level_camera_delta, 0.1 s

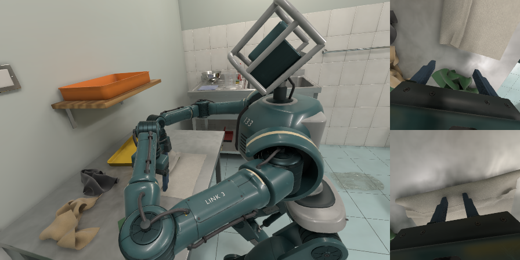R -191 479 685, -1 100 -1, 28 1 96, 36. L -195 422 495, -17 98 5, 95 17 -27, 90. Base. Camera 1330, -4 42 91, 99 10 0

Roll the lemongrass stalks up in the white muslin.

R505502498500500500500 L500500500 B500500500
